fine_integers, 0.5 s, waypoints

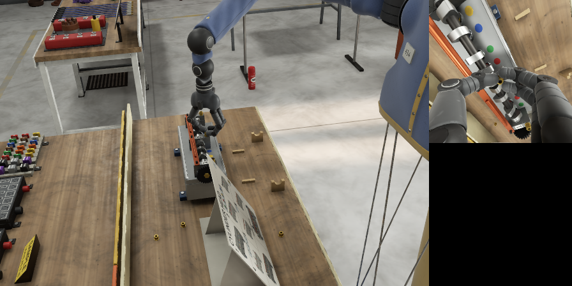R 685 -449 173, 0 -1 -100, -84 55 -1, 2, tips 0 -15 159, 15 5 158, -15 13 161. Base. Camera 873 1090 1081, -12 -84 -52, -98 17 -5
68495,-44889,17304,-14927,27638,-102,155,0,-1481,15862,1517,536,15757,-1517,1312,16060,0,0,0

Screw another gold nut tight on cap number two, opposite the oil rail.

68134,-44131,17236,-789,31404,-167,0,0,-818,15523,1517,504,15736,-1517,428,15679,-9,-6,-10
